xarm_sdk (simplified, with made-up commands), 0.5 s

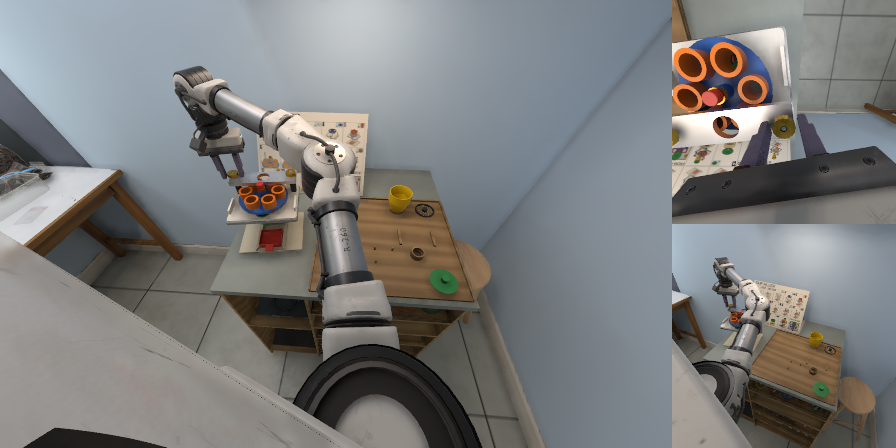R 614 531 1017, 1 0 -100, -57 82 -1, 37. Base. Camera 242 33 1399, 61 28 -74, 41 -91 0
arm.set_servo_cartesian([614.3, 531.0, 1016.5, -179.6, 0.2, -145.5])
arm.set_gripper_position(289)
base.move(0.0, 0.0, 0.0)

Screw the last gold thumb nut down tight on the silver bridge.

arm.set_servo_cartesian([614.7, 530.5, 1016.5, -179.7, 0.2, -116.7])
arm.set_gripper_position(158)
